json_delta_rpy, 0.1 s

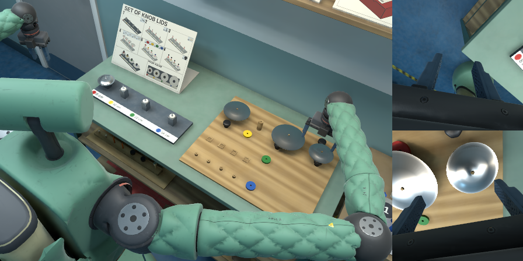R 794 -509 120, -1 0 -100, 0 -100 0, 110. L 450 663 183, 0 0 -100, 48 -88 0, 48. Base. Camera -149 -531 1124, 54 34 -77, 57 -82 4

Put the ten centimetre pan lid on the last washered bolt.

{"right": {"position": {"x": 3.1, "y": -9.2, "z": -4.8}}, "left": {"position": {"x": 0.1, "y": -0.4, "z": 0.2}}}
